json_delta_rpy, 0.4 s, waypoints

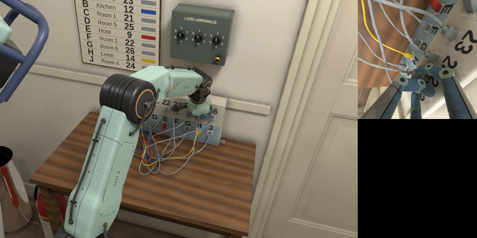R 615 -154 144, 49 -1 -87, 87 -1 49, 18, tips 0 26 110, 13 1 142, -13 1 141. Base. Camera -409 -289 843, 80 17 -57, 24 -97 6

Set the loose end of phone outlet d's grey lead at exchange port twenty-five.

{"arm": {"position": {"x": 0.4, "y": 0.2, "z": -0.6}, "grip": 0.19, "thumb": {"thumb_x": 0.0, "thumb_y": -0.2, "thumb_z": -2.9}, "index": {"index_x": 6.0, "index_y": 5.0, "index_z": -1.0}, "middle": {"middle_x": -6.0, "middle_y": 5.0, "middle_z": -1.0}}, "base": {"forward": -0.2, "left": 0.0, "turn_left": 0.0}}
